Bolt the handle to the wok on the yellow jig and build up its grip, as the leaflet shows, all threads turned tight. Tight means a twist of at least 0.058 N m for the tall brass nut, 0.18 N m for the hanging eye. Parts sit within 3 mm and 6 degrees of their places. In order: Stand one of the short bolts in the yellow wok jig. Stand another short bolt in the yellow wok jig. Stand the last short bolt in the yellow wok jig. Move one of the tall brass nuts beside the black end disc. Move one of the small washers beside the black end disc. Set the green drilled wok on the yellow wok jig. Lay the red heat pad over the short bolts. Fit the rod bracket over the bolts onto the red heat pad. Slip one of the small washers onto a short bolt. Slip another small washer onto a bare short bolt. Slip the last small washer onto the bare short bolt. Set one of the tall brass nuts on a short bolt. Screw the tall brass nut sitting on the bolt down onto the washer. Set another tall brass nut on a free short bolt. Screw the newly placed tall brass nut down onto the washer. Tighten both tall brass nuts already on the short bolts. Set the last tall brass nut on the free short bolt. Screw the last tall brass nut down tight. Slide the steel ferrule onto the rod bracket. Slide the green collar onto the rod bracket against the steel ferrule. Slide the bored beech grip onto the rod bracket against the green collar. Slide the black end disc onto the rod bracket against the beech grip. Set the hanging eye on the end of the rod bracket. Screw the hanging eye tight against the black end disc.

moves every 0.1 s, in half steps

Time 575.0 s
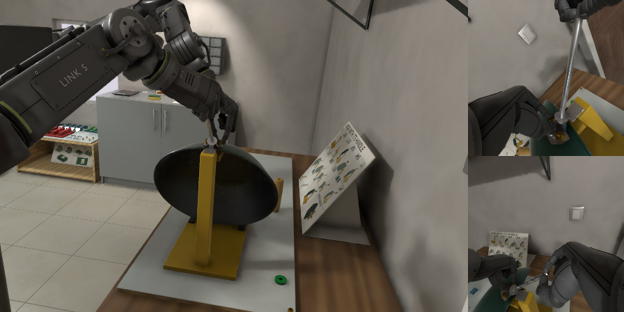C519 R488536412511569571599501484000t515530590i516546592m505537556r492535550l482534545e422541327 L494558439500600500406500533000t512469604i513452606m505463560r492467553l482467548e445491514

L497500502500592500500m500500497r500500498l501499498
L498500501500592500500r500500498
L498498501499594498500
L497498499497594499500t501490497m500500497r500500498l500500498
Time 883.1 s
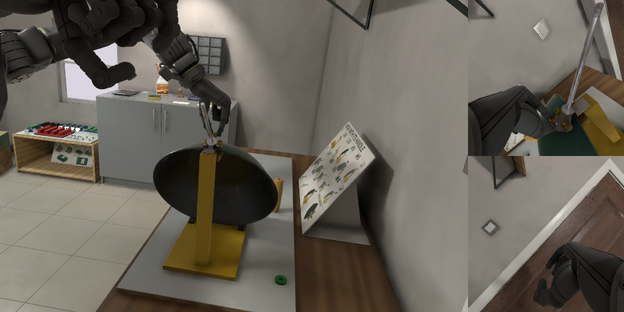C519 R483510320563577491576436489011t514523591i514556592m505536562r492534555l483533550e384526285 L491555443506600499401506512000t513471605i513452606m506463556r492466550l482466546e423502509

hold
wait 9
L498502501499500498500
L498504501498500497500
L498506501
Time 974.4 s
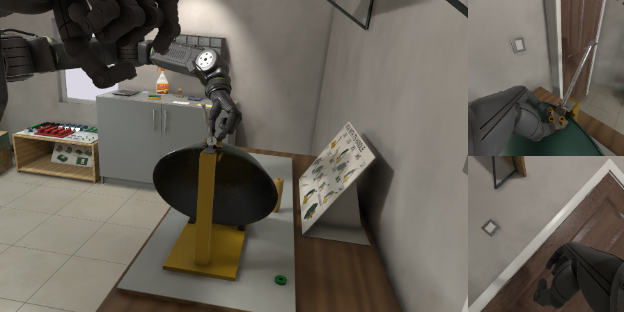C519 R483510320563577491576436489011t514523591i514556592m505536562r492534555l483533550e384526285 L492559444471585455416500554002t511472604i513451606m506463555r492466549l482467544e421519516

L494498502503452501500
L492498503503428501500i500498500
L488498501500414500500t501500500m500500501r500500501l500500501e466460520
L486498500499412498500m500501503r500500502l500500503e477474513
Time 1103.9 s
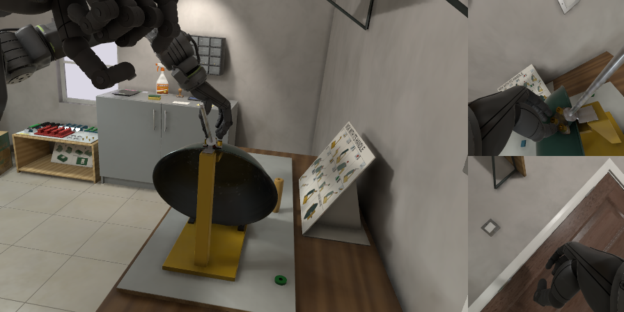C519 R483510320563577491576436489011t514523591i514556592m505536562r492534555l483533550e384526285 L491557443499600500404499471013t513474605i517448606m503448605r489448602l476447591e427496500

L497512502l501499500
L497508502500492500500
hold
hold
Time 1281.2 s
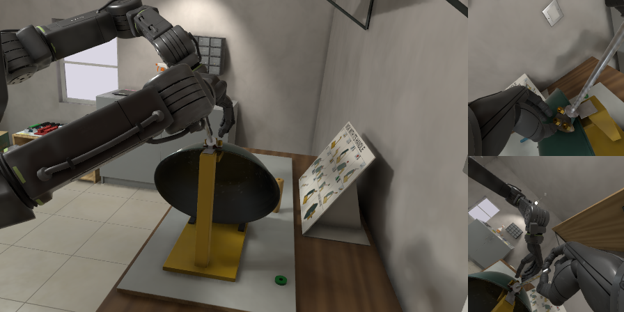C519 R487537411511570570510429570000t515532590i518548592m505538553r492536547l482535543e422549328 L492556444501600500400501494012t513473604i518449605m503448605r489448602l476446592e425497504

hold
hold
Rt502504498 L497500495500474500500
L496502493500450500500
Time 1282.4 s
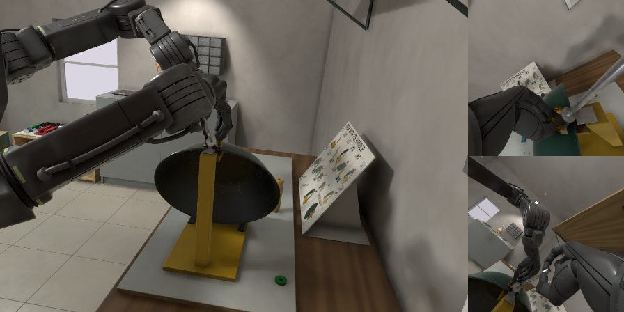C519 R487537411511570570510429570000t516532590i518548592m505538553r492536547l482535543e422549328 L491559443500600500405500470012t512473604i518449605m503448605r489448602l476446592e428497499

hold
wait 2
Lt500496500i500504500m500504500r500505500l501506500
hold
Lt500496500i500504500m500504500r500505500l500506500
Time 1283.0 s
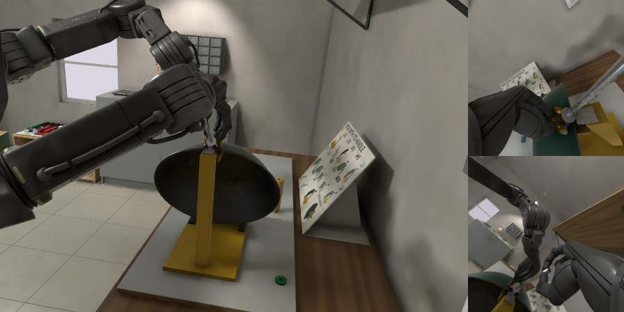C519 R487537411511570570510429570000t516532590i518548592m505538553r492536547l482535543e422549328 L491559443500600500405500470007t512471604i518451606m503452605r489452602l477451592e429497499

Lt500499500i500499500m500505500r500505500l500506500
Lt500501500i500499500r500505500
Lm500505500
Lt501495499i500504499m500500499r500503500
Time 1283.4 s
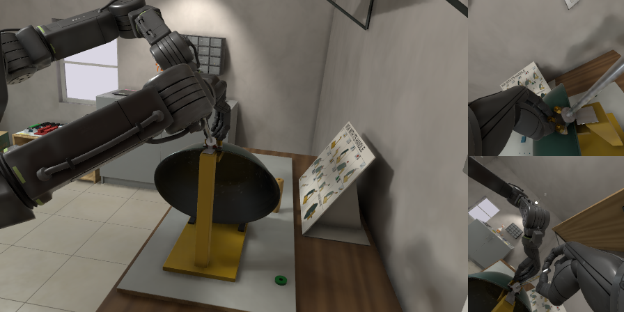C519 R486537411511570570510429570000t516532590i518548592m505538553r492536547l482535543e422549328 L491559443500600500405500470005t512471604i518450606m503457605r489457602l477456592e429497499

Lt501487496i500508498m500501499
Lt502481493i499511496m500502498
Lt502481493i499511496
Li499512496m500503499l500501500
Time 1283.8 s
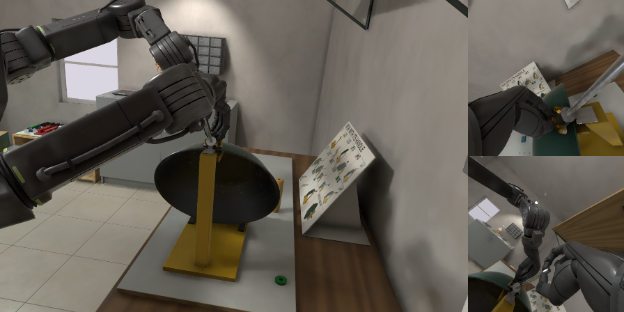C519 R486537411511570570510429570000t516532590i518548592m505538553r492536547l482535543e422549328 L491559443500600500405500470001t512468604i517451606m503458603r489458602l477456592e429497499

Lr500501500
Li499513495
hold
hold
L499500498
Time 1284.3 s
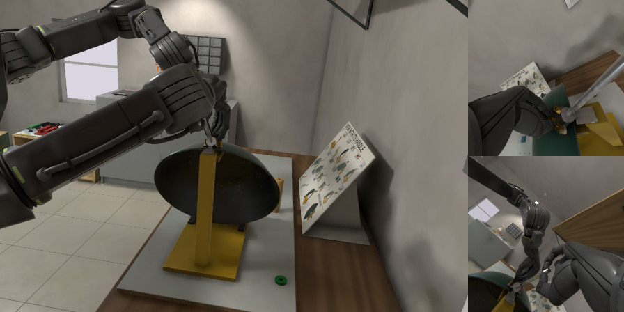C519 R486537411511570570510429570000t516532590i518548592m505538553r492536547l482535543e422549328 L491559443500600500405500470000t512468604i517451606m503460603r489459602l477457592e429497499

hold
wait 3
L498500501500506500500t504479490i500515494m500501499
L498500501500512500500t504478490
L498500501500512500500t504476489i500517493m501502499r500501500l500501500
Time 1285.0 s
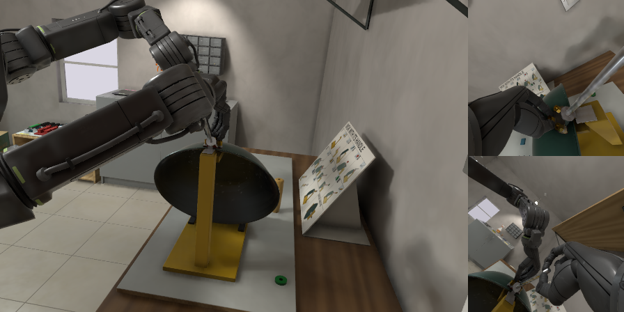C519 R486537411511570570510429570000t516532590i518548592m505538553r492536547l481535543e422549328 L491559443500600500404501473000t512467604i518451606m503460603r489459602l477457592e428497499

Lt504477489i499517493
hold
Lt503477489i495512495
hold
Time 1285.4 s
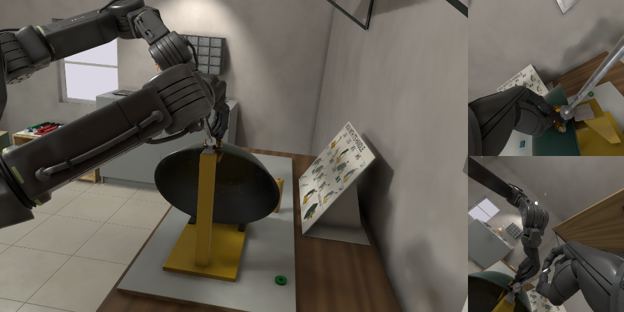C519 R486537411511570570510429570000t516532590i518548592m505538553r492536547l481535543e422549328 L490559442500600500403500476000t513461602i521452606m504463602r489460602l477458592e428498500

hold
Lt502484492i496515494l500501500
Ri499491494
hold
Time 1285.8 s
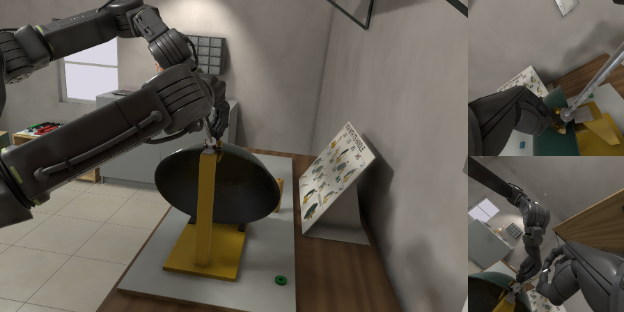C519 R486537411511570570510429570000t516532590i518548592m505538553r492536547l481535543e422549328 L491557441501600500403501476000t512460602i517453606m504462602r489460602l476459592e428497500

hold
Lt503483491i500513494m500500501r500501500
L499510510
hold
hold
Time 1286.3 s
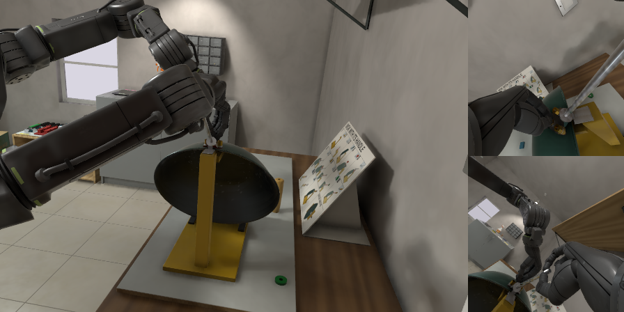C519 R486537411511570570510429570000t517532590i517548592m505538553r492536547l482535543e422549328 L491558441501600500403501476000t512461602i516456605m504464601r489461602l477459592e428497500

Rt500504499 L499506510
L499502510e499494498
L499496510
L499490510
hold
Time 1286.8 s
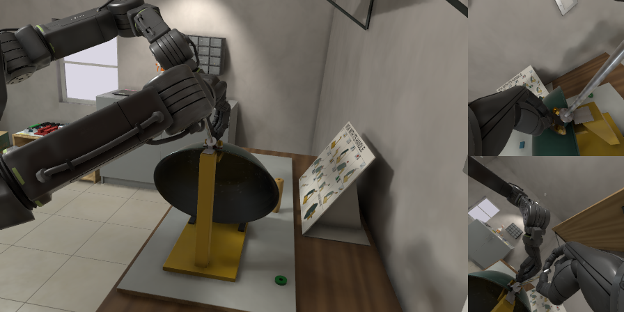C519 R487537411511570570510429570000t516533590i517548592m505538553r492536547l482535543e422548328 L491558441500600500403500476000t512461602i516456605m504464601r489461602l477459592e428496500

hold
hold
Lt503487493r500497500l500497500
Lt504487493
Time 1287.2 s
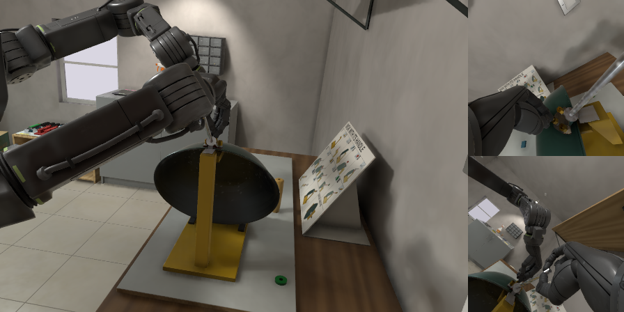C519 R486537411511570570510429570000t516532590i517548592m505538553r492536547l482535543e422548328 L491556443500600500403500476000t512456600i516458604m504463602r489461602l477459592e427496500

hold
hold
hold
R499500498 L499498498
hold
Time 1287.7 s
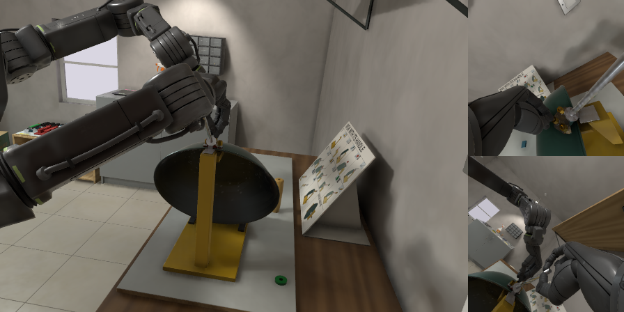C519 R486537411511570570510429570000t516532590i517548592m505538553r492536547l482535543e422548328 L491556443500600500403500476000t511456600i516458604m504465600r489458602l476456592e427496500

Lt504488492i501509496m499498502
Lt503489492i501509497
R496498498 Li501508497m498498503
Lt502492494i499506498m499498502
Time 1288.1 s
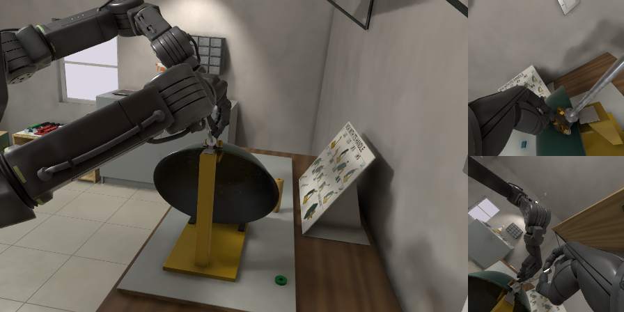C519 R487537411511570570510429570000t516532590i517548592m505538553r492536547l482535543e422548328 L491556443500600500403500476000t512453598i520460604m503463602r489458602l476456592e427496500

Lt500501499i499500500m499495502r500496500l500497500
Lt499516505i500491503m499490503r500493500l500494500
Lt499523506i501486503m499487503r499489501l500493500
Li501487503m499490502r500493500
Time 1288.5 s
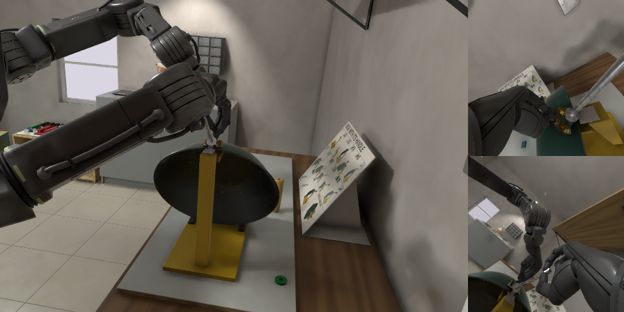C519 R487537411511571570510429570000t516532590i517548592m505538553r492536547l482535543e422548328 L491556443500600500403500476000t511460599i520457605m502455605r489451603l477451592e427496500

Li501489502m500493501l500495500
Li499497500m501497500
Lt500502501
Lt501500501i498500499
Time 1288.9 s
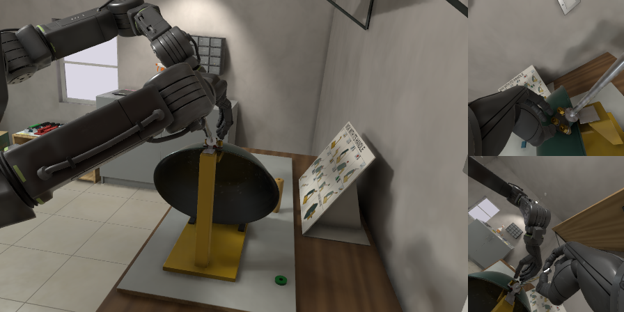C519 R487537411511571570510429570000t516532590i517548592m505538553r492536547l482535543e422548328 L491556443500600500403500476015t511475603i520447606m502448606r489448602l476446592e427496500

Li499500500
Lt501499501
Li499501500
Lt501499501m501500499
Li499501499
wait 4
L498500497500490500500
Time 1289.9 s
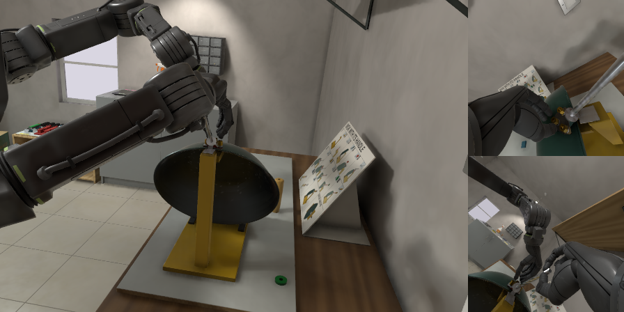C519 R487537411511571570510429570000t516532590i517548592m505538553r492536547l482535543e422548328 L491556443500600500403500476013t513473604i518448605m504448605r489448602l476446592e427496500

L497502495500480500500
L497504495500480500500
L497506495
L498506497
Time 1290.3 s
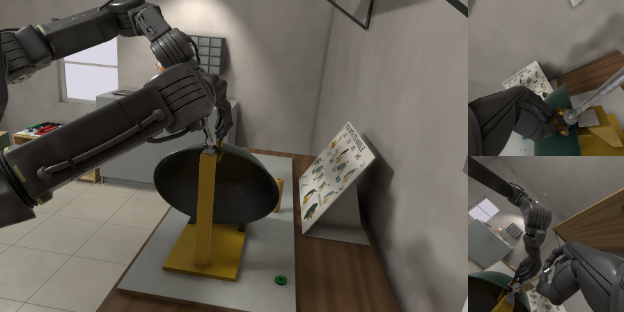C519 R487537411511571570510429570000t516532590i517548592m505538553r492536547l482535543e422548328 L491557443500600500406500466013t513473604i518448605m504448605r489448602l476446592e428496498

L497508499
L497506499
L496506498
hold
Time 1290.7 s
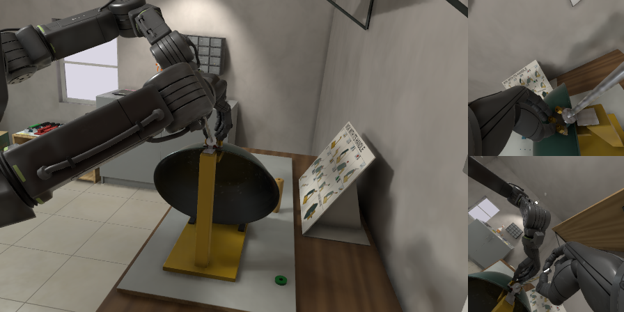C519 R487537411511571570510429570000t516532590i517548592m505538553r492536547l482535543e422548328 L491558443500600500406500466012t513473604i518448605m504448605r489448602l476446592e429496498

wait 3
L497498495
hold
hold
Lt501501501
hold
Lt502502501
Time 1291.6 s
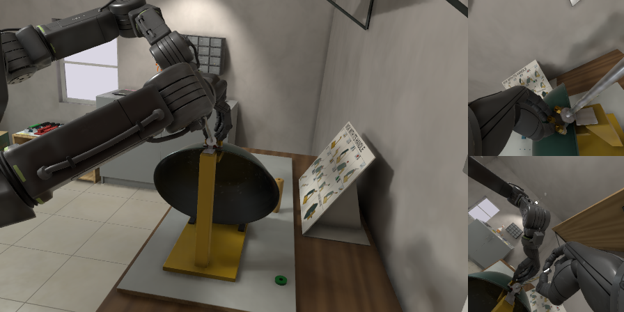C519 R487537411511571570510429570000t516532590i517548592m505538553r492536547l482535543e422548328 L491559443500600500406500466012t512472605i518448605m504448605r489448602l476446592e429496498

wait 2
L499500498500504500500
L499500498500508500500
Lt503502500
hold
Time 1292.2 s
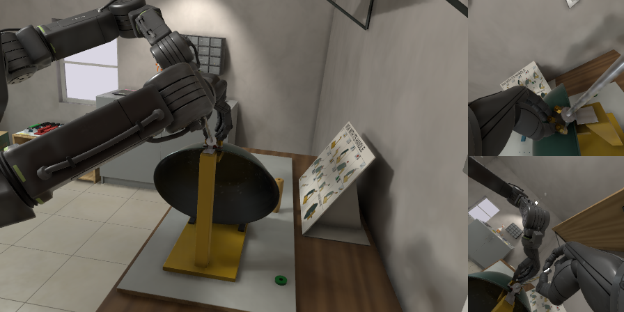C519 R487537411511571570510429570000t516532590i517548592m505538553r492536547l482535543e422548328 L491559443500600500405500469012t513473605i518448605m504448605r489448602l476446592e429497498

hold
L498498497
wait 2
Lt500496500i500505500m500504500r500505500l500506500
Lt500495500
Lt500495500i500505500m500504500r500506500l501507500
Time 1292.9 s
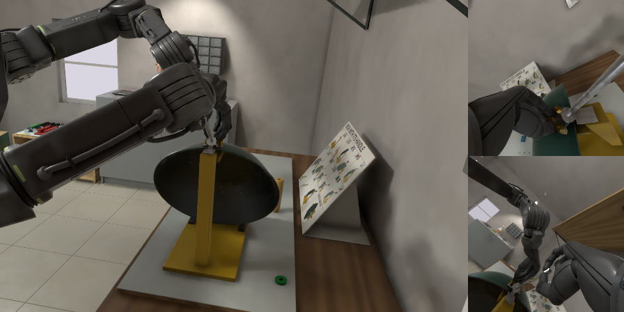C519 R487537411511571570510429570000t516532590i517548592m505538553r492536547l482535543e422548328 L491559443500600500405500470007t513470605i518450606m504451605r489452602l476451592e429497499

Lt500495500i500500499m500505500r500506500l501506499
Lt500500499i500500499r500505500
Lt500500499m500505500
L499498498t501492498i500505499m500500499
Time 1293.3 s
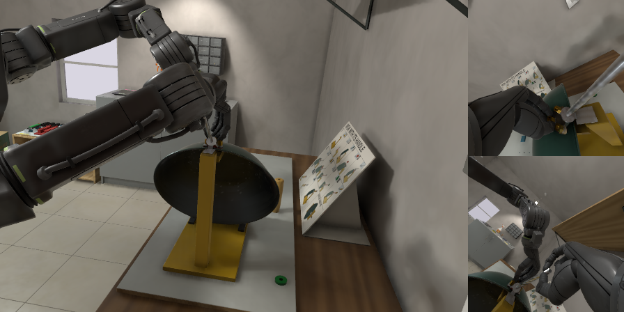C519 R487537411511571570510429570000t516532590i517548592m505538553r492536547l482535543e422548328 L491559443500600500405500470004t513470604i518450605m503456605r489457602l477456591e429497498

Lt502480493i499511497m500502498
Lt504470486i499516494m500505497
Lt504468483i499518492m500506497
Lr500501500
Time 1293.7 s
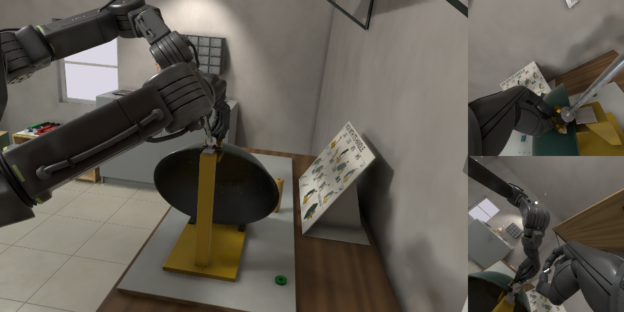C519 R486537411511571570510429570000t516532590i517548592m505538553r492536547l482535543e422548328 L491559443500600500405500470000t512466604i519450606m503460602r489458602l477456591e429497498

Li498519491
Lt505471484i496519491
Rt499505496i499492496 Li497516492l500501500
Rt499505497 Lt504490494i499511495m501500500r500499500l500500501
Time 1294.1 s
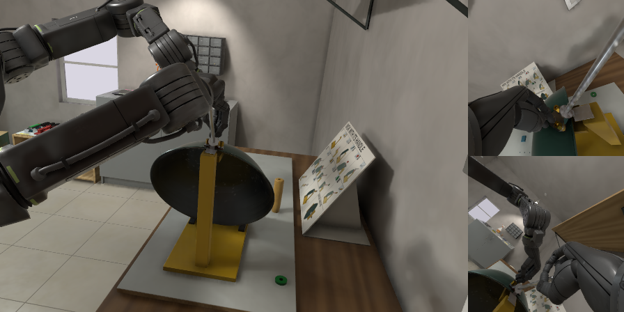C519 R486537410511570570510429570000t516534590i517543589m505538553r492536547l481535543e422548328 L491558442500600500405500470000t512447596i518462601m503462601r489459602l477456591e429497498

Li499506498
Ri501496499 Lt504492495i499502500m500501500
hold
hold
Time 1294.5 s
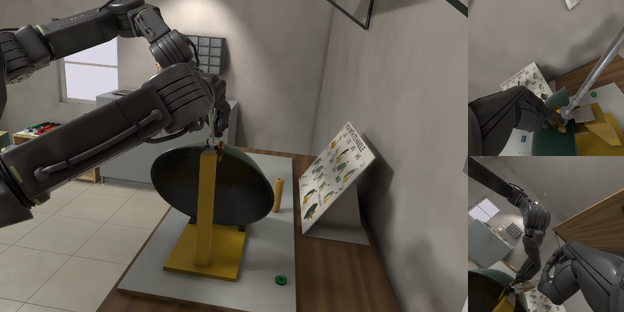C519 R486537411511570570510429570000t515535589i517543590m505538553r492536547l481535543e422548328 L491558442500600500405500470000t511447596i517464600m503463601r489458602l477456592e429497498

Rt500505497i500495498 Lt504492495i499505498l500500499
Rt500503499i500498499m500500499r499501499l500500499 Lt504495497i500502499m500499501
Rt500501500i500499500m500500501r500500501l501499500 Lt502503503i501497501m500496502
Ri500500501m500499502r500499502l501499501 L497498502t502510507i502492503m500494504
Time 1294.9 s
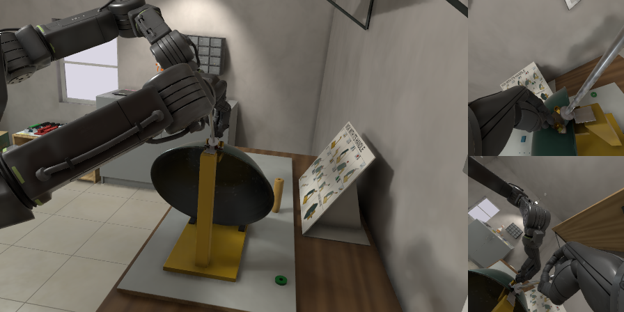C519 R486537411511570570510429570000t515534590i516543591m505538553r492536547l482535543e422548328 L491558442500600500405500470000t511447596i517464599m503463601r489458602l477456591e429497498

Rt500501499i500499500m500499503r500499503l501499502 Lt500516509i502489503m499493503
Rm500499503r500499503l500499502 Li502490503
Rt500502499 L502502499t499515507i502492502m499494503
Rl500500501
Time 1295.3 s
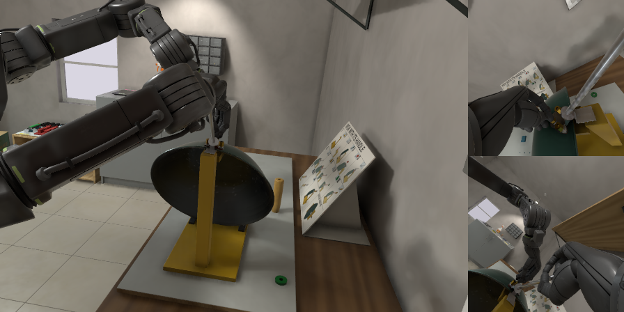C519 R487537411511570570510429570000t515534590i516544591m505537556r492535550l482534545e422548328 L491558442500600500405500470000t512448599i518461599m503462601r489458602l477456591e428496498

Rm500500501 Lt499513505i502494503
R496498498t500501500i500500499m500500501r500500501l500500501 L497498499t500501500i501500502m500498502
R497494495t500495501i499506501m500500502r500500502l500500501 L497496499t502490492i500506499m500502500
R497488488t499490501i498511500r500501503l500500501 L497492499t503487490i498508498m500503499
R496480479t499489500i498512500m500500502l500500501 L497486499t503489491i498506498
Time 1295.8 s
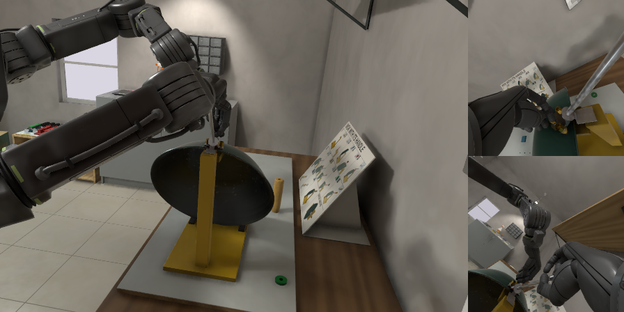C519 R486537411511570570510429570000t515532591i516547591m506536558r492535551l482534546e422548327 L491558442500600500405500470000t513445597i520463600m503462602r489458602l477456591e428496498

R494474473t500492500i499508500m500500502r500500502l500500501 L496482498t502494496i498504499
R490470471m500500504l500500501 L496482498t503496497i498505498
R492476477l500500501 Lt503498498i498504499m501501500
Rr500499501l500500501 L497492499t502501501i498502500m501500501
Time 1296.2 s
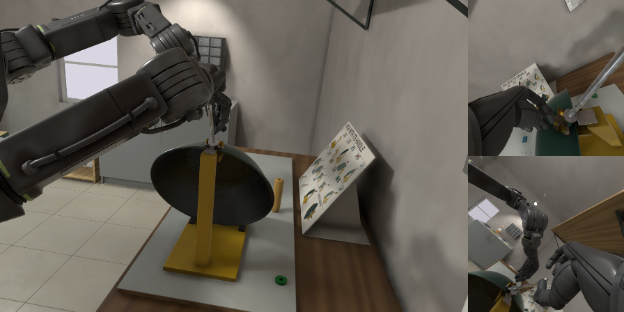C519 R486533406511570570510429570012t514522591i514556591m506536561r492535554l482534547e422546325 L491555442500600500405500470000t513440593i519465600m503464601r489458602l477456591e428496498

R498494494l500500501 Lt501508505i499498502m501498502
Rr500499502l501499502 Lt499515508i499495502m500496502
Lt498519510i500494502m499494503
hold
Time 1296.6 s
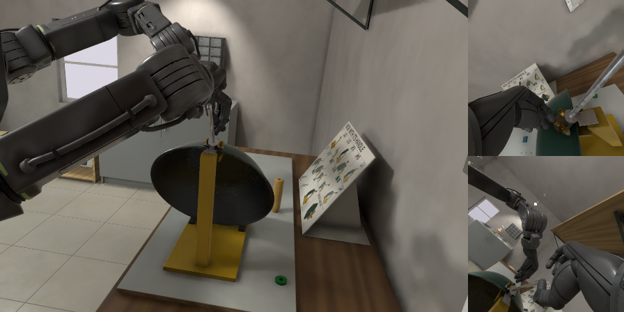C519 R486532405511570570510429570012t515522591i514557591m506536562r492534556l482533549e422546324 L491555442500600500405500470000t513443595i519461603m504465601r489458602l477456591e428495499

Lt498518510i501496501
Lt498517509i501496500
R498500501 Li502497500
Li502497500
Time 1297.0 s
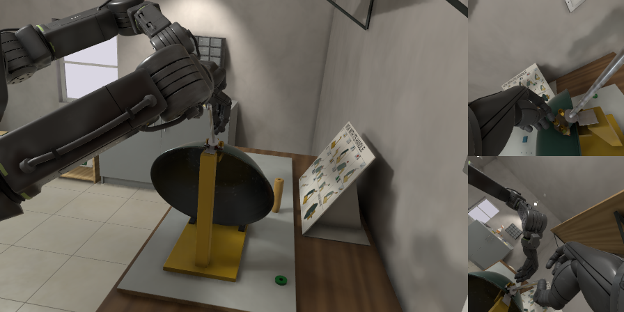C519 R486532405511570570510429570012t515522591i514557591m506536562r492534556l482533550e422546325 L491555442500600500405500470000t513444598i519460602m504464602r489458602l477456591e428495499

R497500502 Lt497519508m499494503
hold
hold
R497498499 Lt496512504i501498501
Lt496512503
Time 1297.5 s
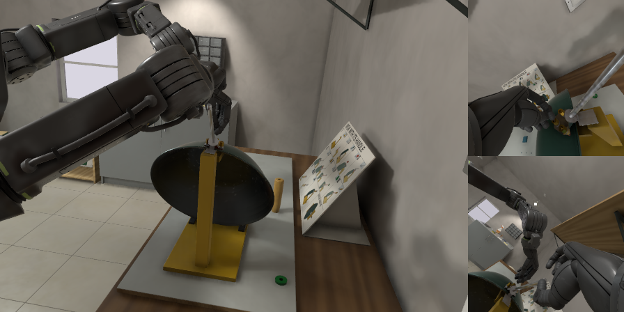C519 R486532406511570570510429570012t515522591i514557591m506536562r492534556l482533550e422546325 L491555442500600500405500470000t513451601i520459602m503463603r489458602l477456591e428495499

hold
Li501498501
Lt496512504
Lt496514505i502497501m499493503r500498500l500498501
Lt495519506i502492502m499489503r500493500l500493501
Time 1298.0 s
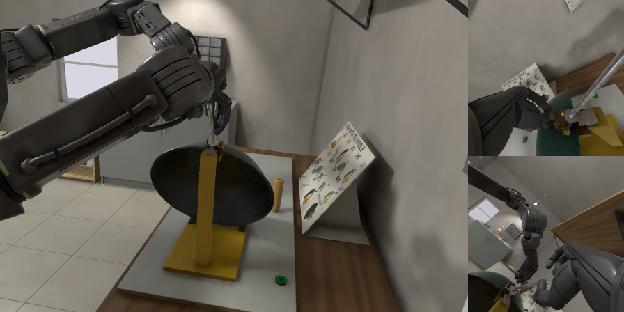C519 R486532406511570570510429570012t515522591i514557591m506536562r492534556l482533550e422546325 L491555442500600500405500470000t513452601i521459602m503463602r489457602l477456592e428495499

Lt495522505i502489501m499487502r500493500l500491500
Lt495520504i501490501m499488502r500492500
Li500494500m500491501l500495500
Lt500505501i499498501
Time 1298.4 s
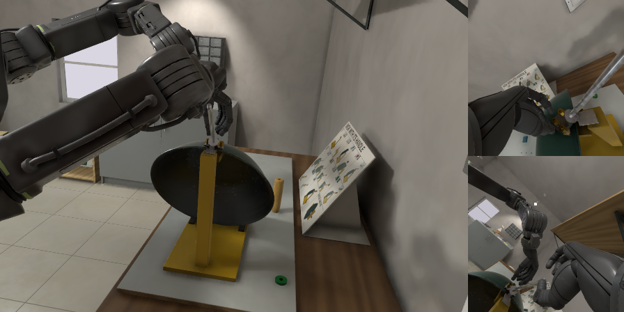C519 R486532406511570570510429570012t515522591i514557591m506536562r492534556l482533550e422546325 L491555442500600500405500470012t508473606i523448604m502450604r489449602l477447592e428495499

Lt502501500i498500501l500499500
Lt502500499
Lt502499499i498501501
hold
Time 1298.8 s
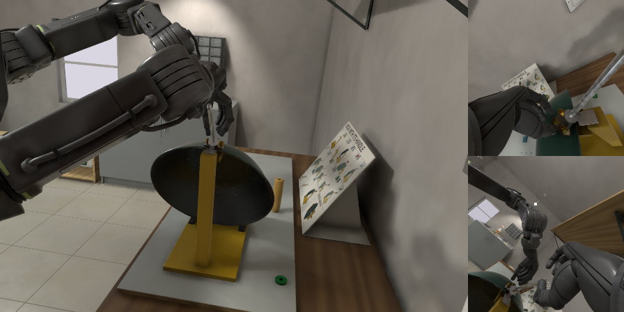C519 R486532406511570570510429570012t515522591i514557591m506536562r492534556l482533550e422546325 L491555442500600500405500470014t510474606i520448605m503447605r489448602l477446592e428495499

Lt502500499i498500500
Lm501501501
hold
Li499500500
hold
Lt501499500
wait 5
Rt503502501i500503502m500500501
